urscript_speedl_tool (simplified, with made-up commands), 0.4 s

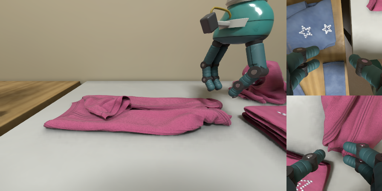R 176 83 248, 0 100 -1, -35 1 94, 27, tips 0 -23 145, 12 22 146, -12 21 146. L -366 -76 150, 0 100 1, 98 0 -18, 45, tips 0 32 145, 12 -31 147, -12 -31 146. Base. Head 0 23. Camera 170, 0 39 92, 100 0 0

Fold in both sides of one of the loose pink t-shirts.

right: speedl(in_tool([0.012, -0.020, 0.031, -0.01, 0.01, 0.63]), a=5)
right: rq_move(200)
right: set_thumb([0.000, 0.000, 0.000])
right: set_index([0.000, 0.000, 0.000])
right: set_middle([0.000, 0.000, 0.000])
left: speedl(in_tool([0.000, 0.000, 0.001, 0.00, 0.00, -0.02]), a=5)
left: rq_move(164)
left: set_thumb([0.000, 0.000, 0.000])
left: set_index([0.000, 0.000, 0.000])
left: set_middle([0.000, 0.000, 0.000])
set_base([0.000, 0.000, 0.000])
set_head([0.00, 0.00])
